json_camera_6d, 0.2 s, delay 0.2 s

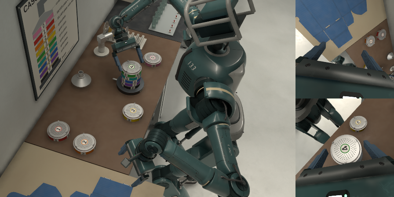R -80 -163 1800, 33 93 16, -83 37 -41, 110. L -67 240 1293, -44 53 73, -40 -84 37, 110. Base. Camera 2141, 9 -66 -74
{"right": {"position": [-0.080, -0.163, 1.800], "rotation": [0.445, 0.000, -0.895, -0.833, 0.368, -0.414], "gripper": 0.110}, "left": {"position": [-0.067, 0.240, 1.293], "rotation": [-0.805, 0.127, -0.579, -0.397, -0.841, 0.367], "gripper": 0.110}, "base": [0.000, 0.000, 0.000]}

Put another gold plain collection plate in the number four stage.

{"right": {"position": [-0.090, -0.235, 1.806], "rotation": [0.556, 0.116, -0.823, -0.777, 0.426, -0.464], "gripper": 0.093}, "left": {"position": [-0.066, 0.240, 1.293], "rotation": [-0.805, 0.127, -0.580, -0.397, -0.841, 0.367], "gripper": 0.110}, "base": [0.000, 0.000, 0.000]}
